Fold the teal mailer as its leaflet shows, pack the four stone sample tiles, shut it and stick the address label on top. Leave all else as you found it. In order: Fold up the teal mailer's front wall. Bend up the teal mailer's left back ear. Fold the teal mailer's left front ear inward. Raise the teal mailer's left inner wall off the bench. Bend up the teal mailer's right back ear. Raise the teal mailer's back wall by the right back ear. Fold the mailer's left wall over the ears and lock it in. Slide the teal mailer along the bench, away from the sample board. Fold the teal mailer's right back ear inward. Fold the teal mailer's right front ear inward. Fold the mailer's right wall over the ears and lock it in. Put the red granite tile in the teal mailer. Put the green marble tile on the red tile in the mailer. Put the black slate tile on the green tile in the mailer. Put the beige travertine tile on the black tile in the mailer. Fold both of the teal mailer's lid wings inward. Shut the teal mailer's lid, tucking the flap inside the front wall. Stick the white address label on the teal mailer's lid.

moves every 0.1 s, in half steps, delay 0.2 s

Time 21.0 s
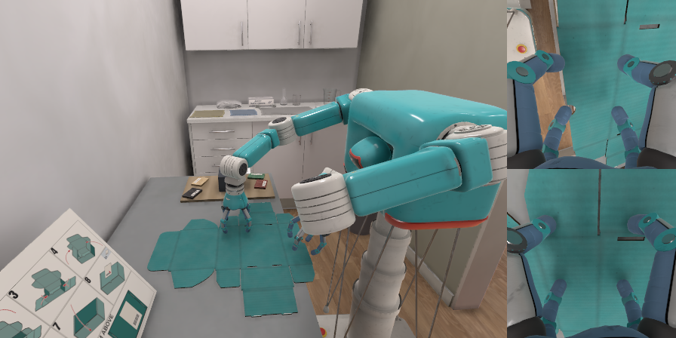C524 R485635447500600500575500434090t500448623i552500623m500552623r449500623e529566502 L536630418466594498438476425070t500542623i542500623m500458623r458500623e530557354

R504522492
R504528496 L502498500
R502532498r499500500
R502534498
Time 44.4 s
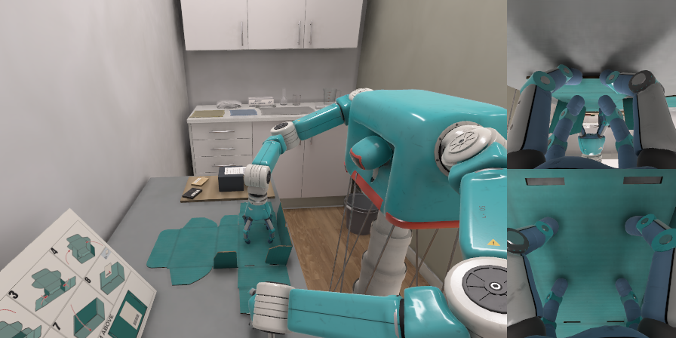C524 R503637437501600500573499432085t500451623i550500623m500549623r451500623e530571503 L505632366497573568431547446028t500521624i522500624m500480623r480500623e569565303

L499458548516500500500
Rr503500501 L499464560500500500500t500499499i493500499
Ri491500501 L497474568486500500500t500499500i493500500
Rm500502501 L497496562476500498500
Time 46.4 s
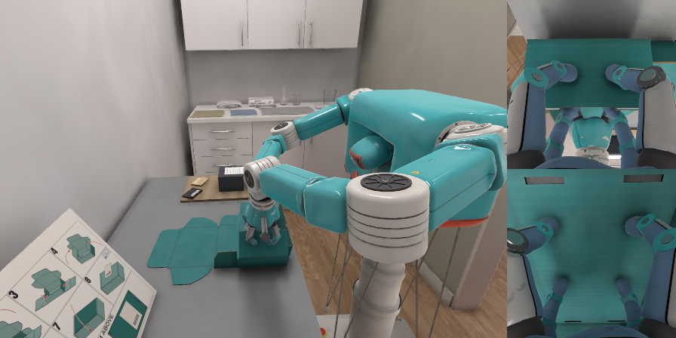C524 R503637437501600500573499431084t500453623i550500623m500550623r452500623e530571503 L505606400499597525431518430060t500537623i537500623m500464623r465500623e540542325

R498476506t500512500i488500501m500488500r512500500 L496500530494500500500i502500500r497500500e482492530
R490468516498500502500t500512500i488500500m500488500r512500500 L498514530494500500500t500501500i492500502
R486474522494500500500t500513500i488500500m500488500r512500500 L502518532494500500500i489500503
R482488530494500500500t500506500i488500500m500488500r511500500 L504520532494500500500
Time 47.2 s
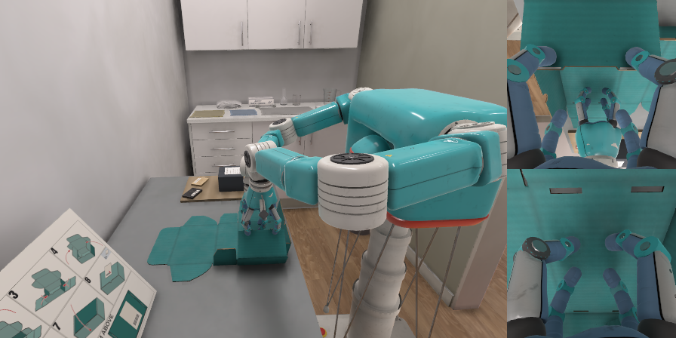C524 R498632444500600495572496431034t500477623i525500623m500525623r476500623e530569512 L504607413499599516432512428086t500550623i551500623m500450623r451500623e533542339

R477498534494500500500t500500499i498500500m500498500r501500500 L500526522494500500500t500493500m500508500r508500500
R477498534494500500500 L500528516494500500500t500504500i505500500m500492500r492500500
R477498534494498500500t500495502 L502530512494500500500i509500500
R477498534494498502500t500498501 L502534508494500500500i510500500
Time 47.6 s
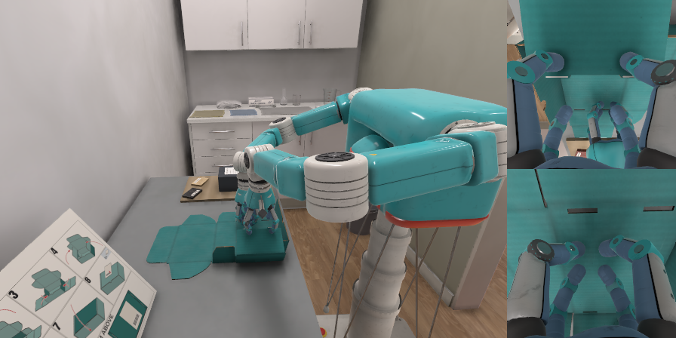C524 R493633451501600491572493431023t500482622i518500622m500518622r482500622e530569518 L504612418500599512432508428069t500543623i542500623m500461623r461500623e530545346

R478498532492500500500 L502536504494500500500t500502500i507500500m500496500
R475498534492500500500 L502544500494500500500i506500501
R474500532494500500500 L502560496494500500500i507500501
R496500498500500500500 L496500498500500500500i507500502
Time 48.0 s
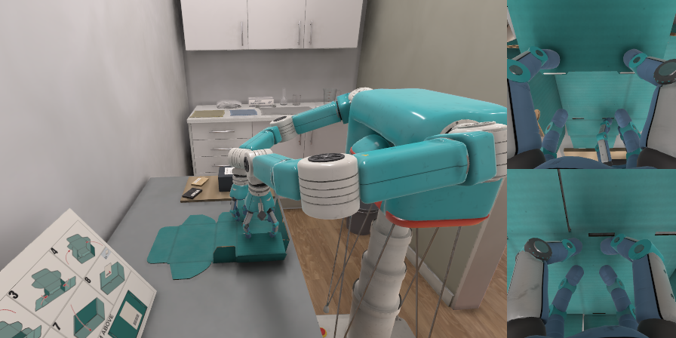C524 R488632459501599485573490432030t500478623i522500623m500521623r478500623e531569523 L504616420500600506432504427084t500548623i548500621m500451623r451500623e529546351

R506500484 L496500498502500498500t500502501i507500504
L496502500i503500502
Li497500501
Li496500500
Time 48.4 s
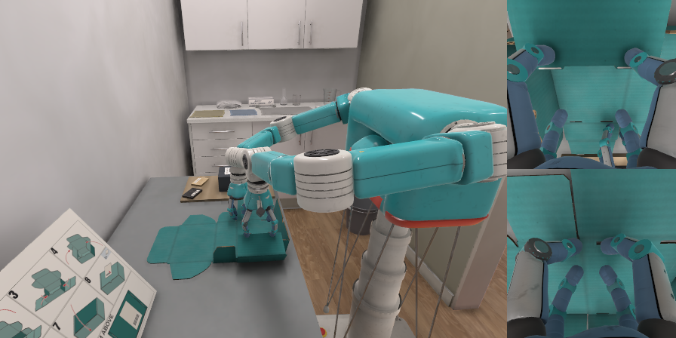C524 R487633459501599485573489432030t500478623i522500623m500521623r478500623e531569523 L502616420500600503432502427085t500549623i554500623m500451623r451500623e529545352

Lt500499500i496500500
Li495500500
hold
R496498510 L502492494i494500501
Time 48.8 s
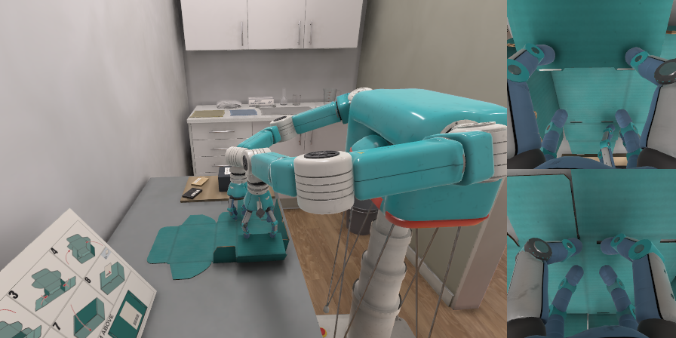C524 R487632459500599485573489432030t500478623i522500623m500521623r478500623e531569524 L503616420500600503432502427086t500550623i553500623m500451623r451500623e529546352

R486498526496498500500 L502478486498498500500i494500501
R479498540 L502466480496496500500i494500501
R479498542494498500500 L502462476496496500500
R477498542494498500500 L502462474496498500500i497500500
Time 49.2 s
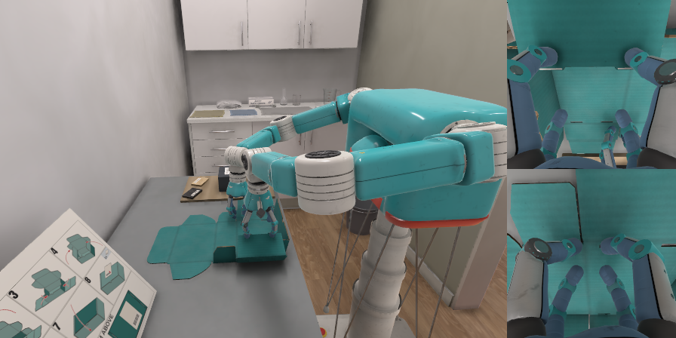C524 R485633463501599483573488433030t500478623i522500623m500521623r478500623e532569526 L503614418500600502432502426085t500549623i549500623m500451623r451500623e529543350

R477498540496498500500 L502466470
R477498540496498500500 L504468474
R481500536496498500500 L504466478i500500499
R488506526496500500500 L502466484i502500500
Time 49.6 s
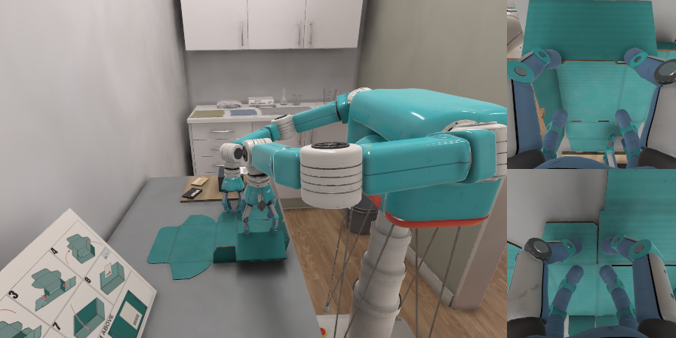C524 R480633472501598480574486435030t500478623i522500623m500521623r478500623e533569530 L503606412500600500434500425085t500549623i546500624m500451623r451500623e531539345

R494512514 L502466490i503500500
R498518504 L502474494i503500500
R500520496 L502486498
R502516486
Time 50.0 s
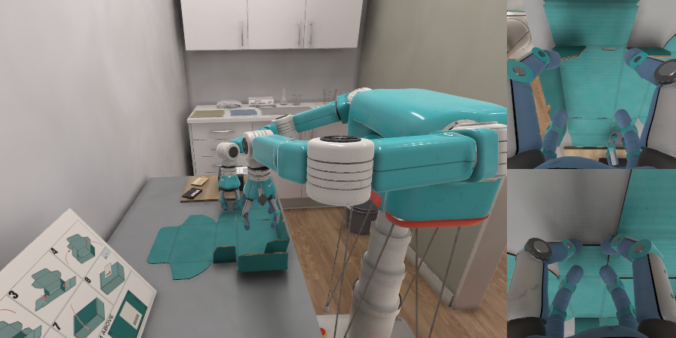C524 R477635476502597477574484435030t500478623i522500623m500521623r478500623e534570530 L503600409500600500434500425085t500549623i548500623m500451623r451500623e532535342

R502506474
R505502466
R505502462t500499501
R502504474
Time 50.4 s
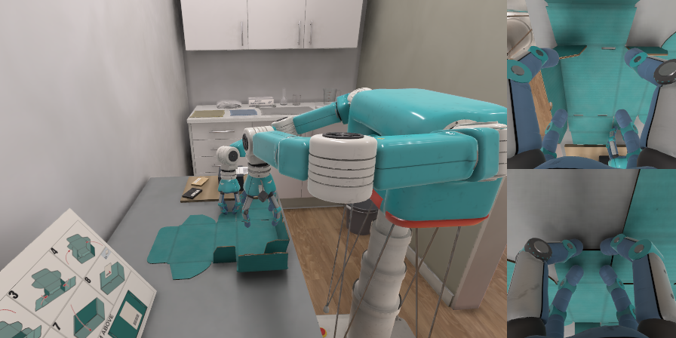C524 R477637473501597478574484435029t500479622i521500623m500521623r478500623e533571527 L504599409500600500433500425085t500549623i549500623m500451623r451500623e532535342

R498504496i501500501
R496504508t500498501
hold
Rt500496502i503500501
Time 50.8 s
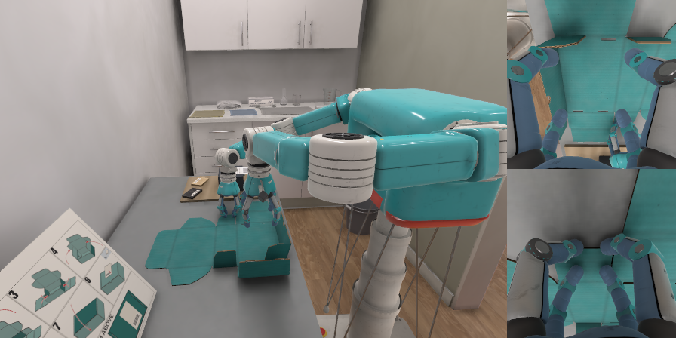C524 R477637470501597478575484435028t500480622i520500622m500521623r478500623e532571524 L504599409500600500433500425085t500549623i549500623m500451623r451500623e532535342

Ri503500502
Rt500495502
Rt500494502i504500502
L502498500
Rt500494502 L504498500
Rt500494502i505500502
Rt500493502
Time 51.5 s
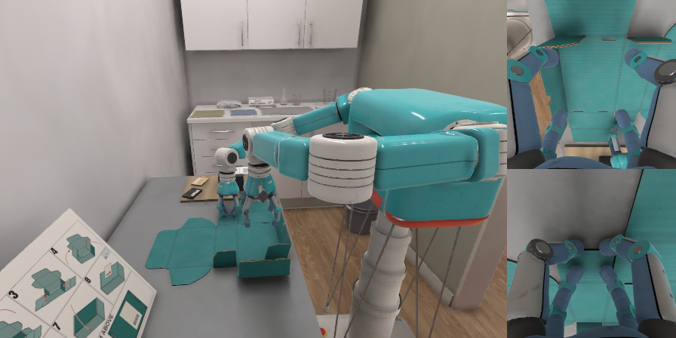C524 R476637470501597477574484435028t500480623i520500623m500521623r478500623e532571524 L504599409500600500433500425085t500549623i549500623m500451623r451500623e532535342

hold
Ri506500501
L500504510
Ri506500502 L497528540
Rt500493503 L497558566
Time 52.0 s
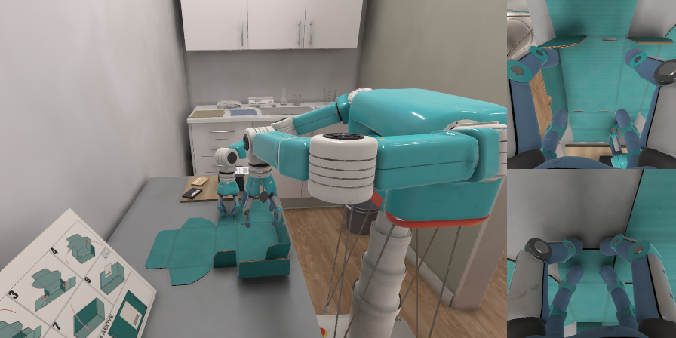C524 R476637470501597478575484435029t500479623i521500623m500521623r478500623e532571524 L504599410500600500434500425085t500549623i549500623m500451623r451500623e531535343

L499580560500498500500
L499592536
L500598514
L500596504
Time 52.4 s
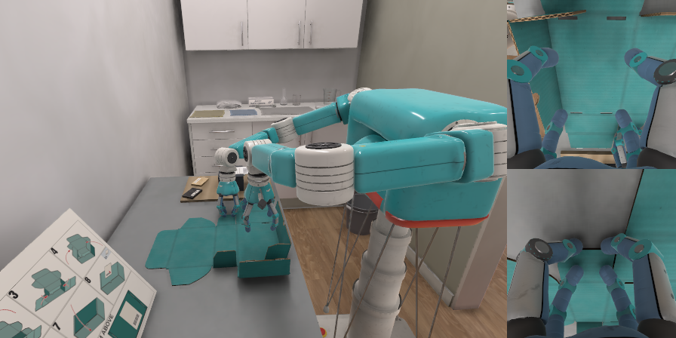C524 R476637470501597477575484435030t500479623i522500623m500521623r478500623e532571524 L503616421501600500434500425085t500549623i549500623m500451623r451500623e528545354

L502576500
L502554500
L500536500
R502506502 L500526500
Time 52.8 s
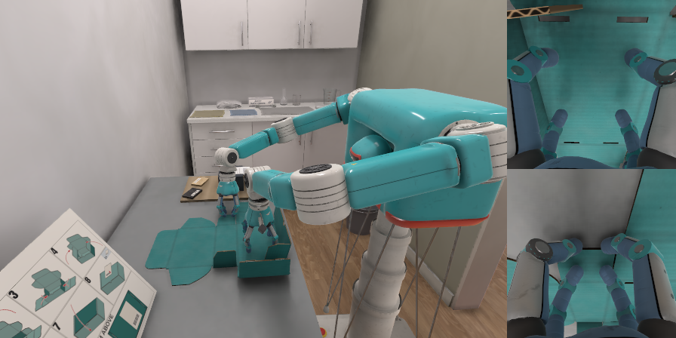C524 R476637470501597478575484435030t500478623i522500623m500521623r478500623e532571524 L503633421500600500434500425085t500549623i549500623m500451623r451500623e529556357

R502506494498498500500t500493502 L500522500
R502506488 L502522500
R500506482 L502524500
R498508480494498498500t500496501i502500501
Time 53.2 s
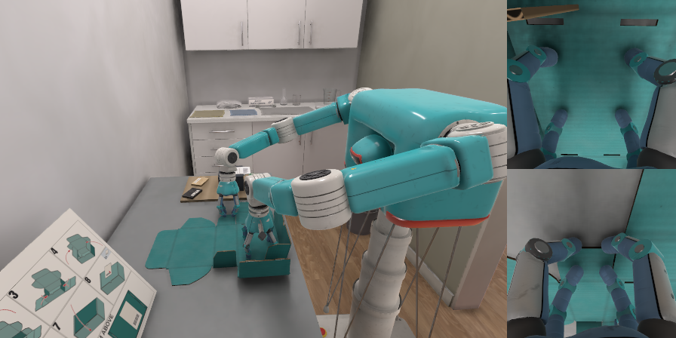C524 R476637469501597477575484436032t500476624i523500624m500521623r478500623e532571524 L503636422500600500434500425085t500549623i550500622m500451623r452500622e529558358

R500506486478498498500t500498500 Li498500501r498500501
R502506492464500495500i497500500
R504506494458500495500t500501500i495500500
R504506492456500497500t500502500i494500499 Lm500500501
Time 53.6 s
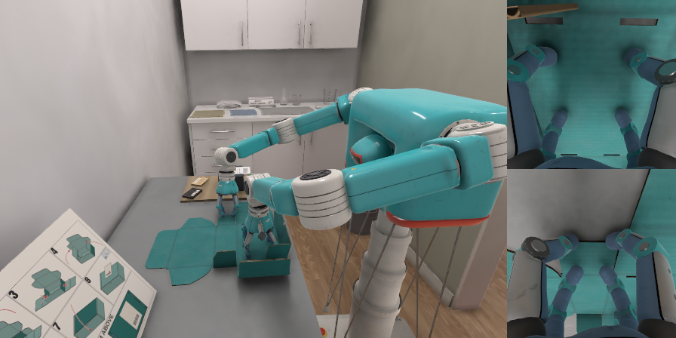C524 R476636468502594466575476439035t500473624i528500624m500521623r478500623e533573525 L503636422500600500434500425085t500549623i551500622m500451622r452500622e529558358

R504506492456500497500t500503500i493500499 Li497500502r497500502
R504504490456500495500t500503499i492500499 Li496500502r496500502
R504494486458500495500t500504499i491500499 Lm500501502
R504484482462500497500i490500499e512518504 Li495500502
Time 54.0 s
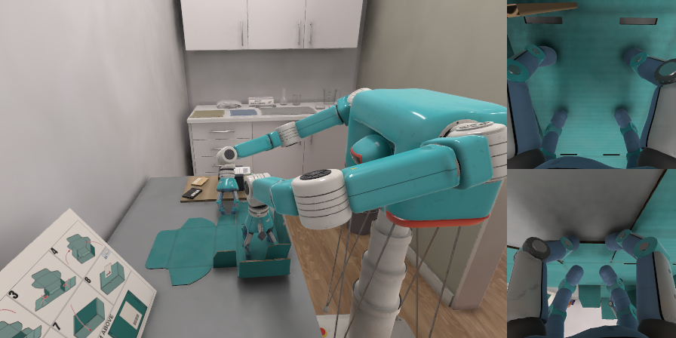C524 R476635470504580440574458448033t500475624i528500624m500521623r478500623e538579530 L503636422500600501434500425086t500549623i552500623m500450623r453500623e529558358

R504472474474500500500t500504499i489500498 Li494500502r494500501
R506466468i489500498 Li492500501m500501501r493500501
R507466462502500500500t500501500 Li491500501r492500501
R505470454514500500500t500499500 Li490500501
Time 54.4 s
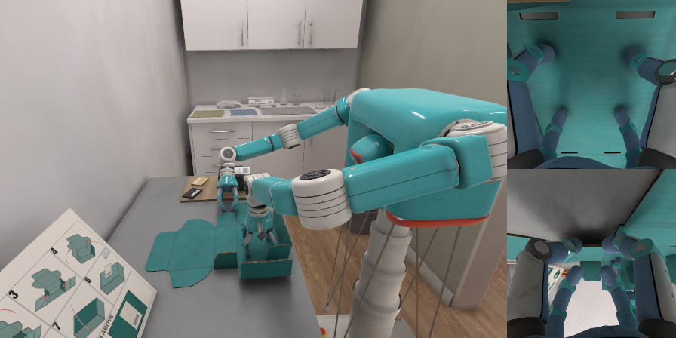C524 R476630468504569428574449456029t500479623i521500622m500522623r478500623e539580532 L503636422500600501434501425085t500549623i554500623m500451624r454500623e530558358

R501476450522500500500t500499500i496500501 Li489500501r491500501
R501484450528502500500i499500502 Li488500501
R503490450532500502500i504500504 Li487500501
R503494450536500503500i509500505 Lr491500500
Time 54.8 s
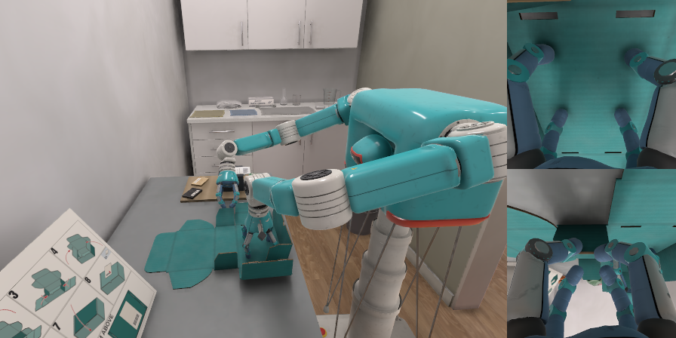C524 R477624461504580440574457449030t500478623i511500619m500522623r478500623e535574530 L503636422500600501435501424085t500549623i553500623m500451624r453500623e530558358

R503500450538500503500i512500506 Li486500500r491500500
R501508452538502503500i515500507 Li486500500m500501500r491500500
R501514454538502501500i517500508 Li485500500r491500500
R501522456540500501500i520500508
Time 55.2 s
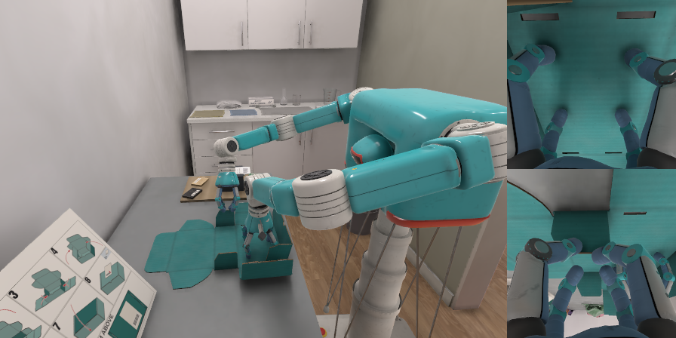C524 R478622451502593462575474440030t500478623i510500618m500522623r478500623e530567519 L503636421500600501435501424085t500549623i552500623m500451623r451500623e530558358

R501530456540500503500i522500508 Li485500500
R501536460538502503500i524500508
R500542468532502500500i527500508 Li485500500
R500544478524500500500i528500508
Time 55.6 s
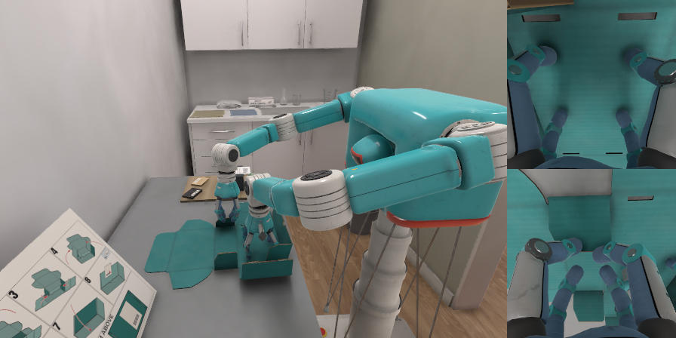C524 R478626441500599489575493435030t500478623i511500619m500522623r478500623e528562497 L503636421500600501435501424085t500549623i551500623m500451623r450500623e530558358

R498540484512500500500i525500505 Li485500501
R498526484i505500500
R498514492i489500497 Li486500501
R498498502i484500496
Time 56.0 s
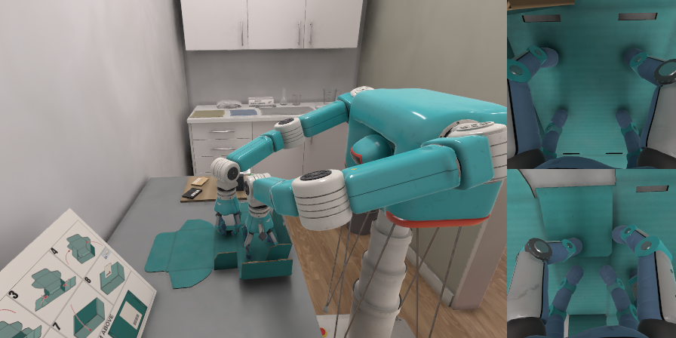C524 R478634437500600500575500434030t500478623i538500627m500522623r478500623e533563481 L503636421500600501434501424085t500549623i549500623m500451623r450500623e530558358

R496474518500498500500i487500497 Lr493500501
R493454536500496500500t500498500i492500497m500502500r498500500
R493454550500496498500
R495468554500498492500 Lm500501500
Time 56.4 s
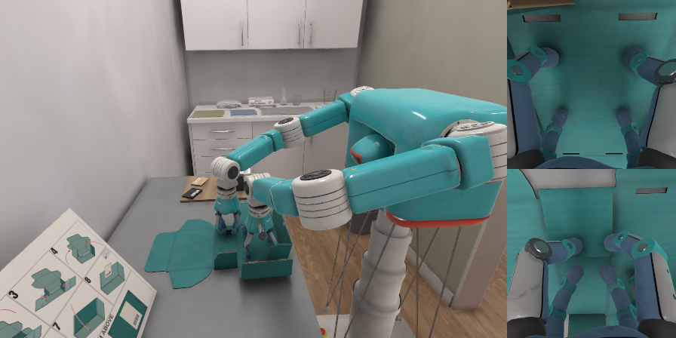C524 R478629441500600500576500435031t500478623i524500624m500522623r478500623e530561488 L503636421500600500434501425085t500549623i549500623m500451623r450500623e529558358

R497486544500500482500i501500500 Lm500501500
R497498534502500474500 Lm500501500r494500501
R500502526502500472500 Lm500500501
R502502520502500478500 Lm500500501
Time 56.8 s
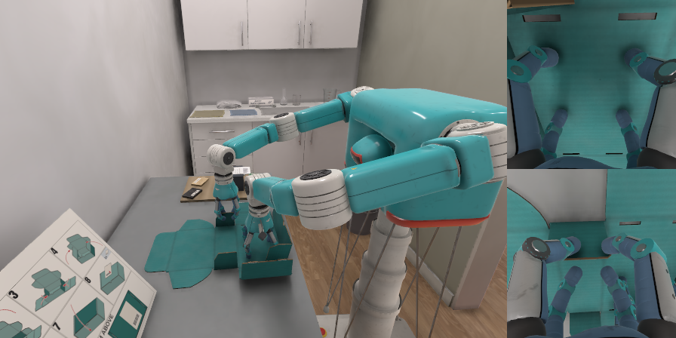C524 R478625450511599501576492436034t500476623i523500623m500523623r477500623e528559492 L503636421500600500434500425085t500549623i549500623m500451623r450500623e529557358

R504500512502500488500 Lm500500501
R500500504500500496500 Lm500501500
R498500504 Lm500500499
Lm500500499
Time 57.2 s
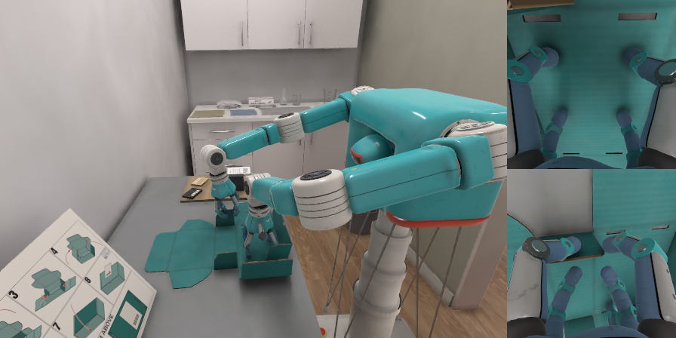C524 R479625453522598502575484436034t500476623i524500623m500523623r476500623e531557482 L503636421500600500434501425085t500549623i549500623m500451623r450500623e529558358

Lm500499500
Lm500500501
Lr495500501
R498502500e511496464
Rt500504500i497500500m500496500r504500500e515492450
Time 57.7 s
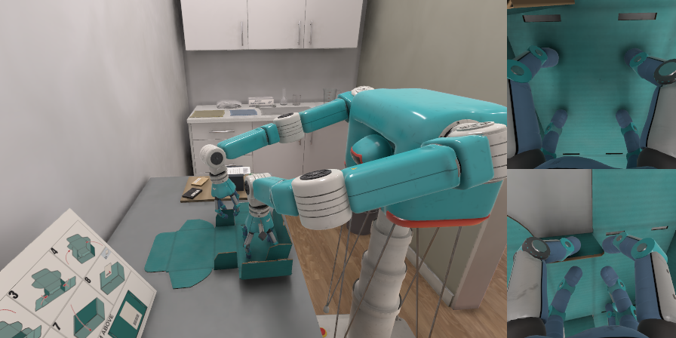C524 R479625453522598502575484436034t500476623i524500623m500523623r476500623e531557483 L503636421500600500434500425085t500549623i549500623m500450623r450500623e529557358

R500498498t500505500i496500500m500495500r505500500
Rt500505500m500495500 Lr495500500
Rt500505500i496500500m500495500r505500500
Rt500505500i496500500m500495500r505500500 Lm500501500
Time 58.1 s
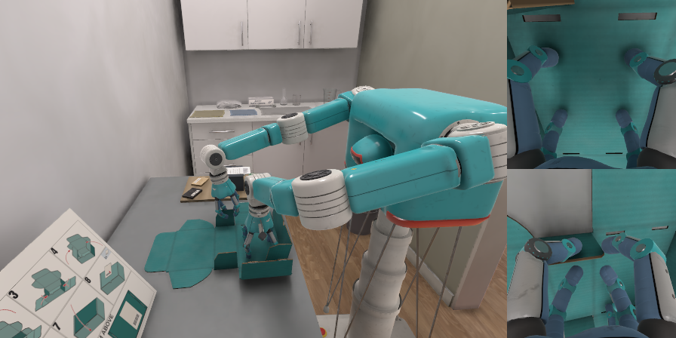C524 R479625453522598502575484436027t500480623i521500623m500520623r480500623e534556475 L503636421500600500434500425085t500549623i549500623m500451623r450500623e529557358

R498500500t500505500i496500500m500495500r505500500
Rt500505500i496500500m500495500r505500500
Rt500505500i496500500m500495500r505500500
Rt500505500i496500500m500494500r505500500 Lr496500501
